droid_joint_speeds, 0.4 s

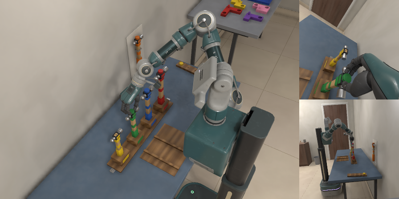R joints 134 36 -138 116 -37 26 141, 454 -9 266, 2 4 -100, 22 97 4, 20, tips 16 29 124, 24 64 125, 6 65 125, -11 43 56, -22 42 51. Torso joints 620. Base. Camera -132 639 1304, 40 -54 -74, -83 -55 -4

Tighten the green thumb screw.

[-0.62, 0.04, 0.68, -0.54, 0.17, 1.10, -1.23, 0.72, 0.001, -0.014, 0.001, 0.001, 0.012, 0.001, 0.000, 0.012, 0.001, 0.000, 0.000, 0.000, 0.000, 0.000, 0.000, 0.000, 0.000, 0.000, 0.000]
